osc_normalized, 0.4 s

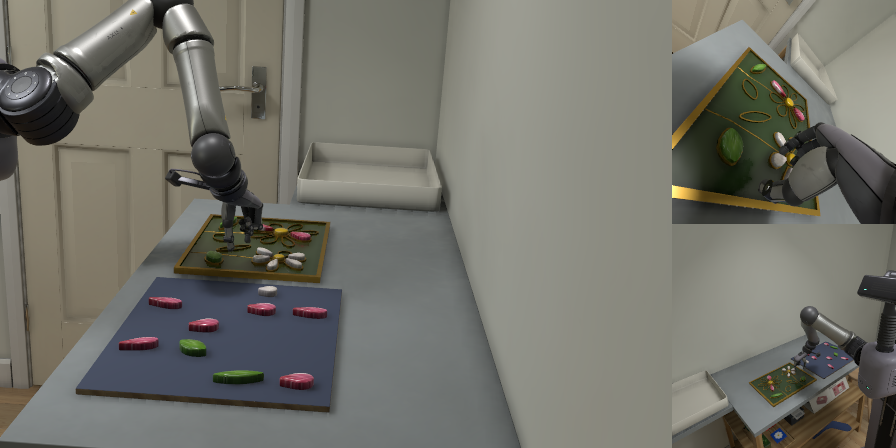R 276 -414 56, 0 0 -100, 100 -6 0, 26, tips 13 13 104, 13 65 105, 5 37 62, -8 34 55. Base. Camera -894 -1115 520, 87 38 -30, 42 -91 5

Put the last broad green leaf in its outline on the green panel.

[-0.661, -0.257, -0.002, 0.000, -0.013, -0.030, 0.36, 0.000, 0.000, 0.000, 0.000, 0.000, 0.000, 0.000, 0.000, 0.000, 0.000, 0.000, 0.000, 0.000, 0.000, 0.000]
